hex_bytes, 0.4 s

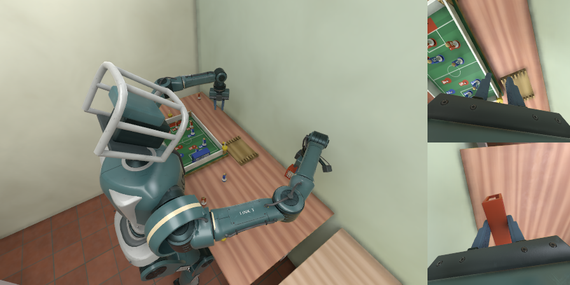R 395 728 520, 0 100 0, -75 0 -67, 35. L 40 709 983, 0 100 0, 100 0 -7, 32. Base. Camera 925, 1 72 70, 100 -1 0

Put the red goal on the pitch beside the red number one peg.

800800800800800800C0A800800800800800800B558199B9800
